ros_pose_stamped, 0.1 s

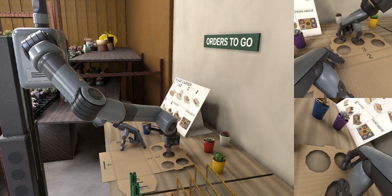R 599 -175 8, 3 2 -100, 57 82 4, 11, tips 17 26 109, 25 63 110, 6 45 63, -14 43 56. L 427 -111 12, 1 -54 -84, -100 -9 4, 67, tips 18 12 122, 28 -101 125, 6 -44 75, -13 -40 67. Base. Camera 285 -1102 540, 20 94 -26, 98 -21 -1
right_pose: {position: {x: 0.5994, y: -0.1750, z: 0.0077}, orientation: {x: 0.296, y: 0.955, z: 0.015, w: 0.012}}
right_gripper: {position: 0.0110}
right_thumb: {thumb_x: 0.0169, thumb_y: 0.0262, thumb_z: 0.1087}
right_index: {index_x: 0.0254, index_y: 0.0629, index_z: 0.1100}
right_middle: {middle_x: 0.0056, middle_y: 0.0446, middle_z: 0.0632}
right_ring: {ring_x: -0.0136, ring_y: 0.0431, ring_z: 0.0564}
left_pose: {position: {x: 0.4267, y: -0.1109, z: 0.0118}, orientation: {x: 0.711, y: -0.644, z: 0.194, w: 0.206}}
left_gripper: {position: 0.0674}
left_thumb: {thumb_x: 0.0178, thumb_y: 0.0118, thumb_z: 0.1222}
left_index: {index_x: 0.0285, index_y: -0.1005, index_z: 0.1253}
left_middle: {middle_x: 0.0056, middle_y: -0.0437, middle_z: 0.0750}
left_ring: {ring_x: -0.0131, ring_y: -0.0403, ring_z: 0.0669}
base: {forward: 0.0000, left: 0.0000, turn_left: 0.000}

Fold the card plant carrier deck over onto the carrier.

right_pose: {position: {x: 0.5986, y: -0.1739, z: 0.0043}, orientation: {x: 0.296, y: 0.955, z: 0.011, w: 0.003}}
right_gripper: {position: 0.0000}
right_thumb: {thumb_x: 0.0214, thumb_y: 0.0423, thumb_z: 0.1007}
right_index: {index_x: 0.0244, index_y: 0.0476, index_z: 0.1008}
right_middle: {middle_x: 0.0056, middle_y: 0.0447, middle_z: 0.0636}
right_ring: {ring_x: -0.0136, ring_y: 0.0432, ring_z: 0.0563}
left_pose: {position: {x: 0.4258, y: -0.1102, z: 0.0003}, orientation: {x: 0.713, y: -0.643, z: 0.186, w: 0.207}}
left_gripper: {position: 0.0672}
left_thumb: {thumb_x: 0.0167, thumb_y: 0.0113, thumb_z: 0.1225}
left_index: {index_x: 0.0289, index_y: -0.1042, index_z: 0.1240}
left_middle: {middle_x: 0.0056, middle_y: -0.0435, middle_z: 0.0745}
left_ring: {ring_x: -0.0129, ring_y: -0.0403, ring_z: 0.0668}
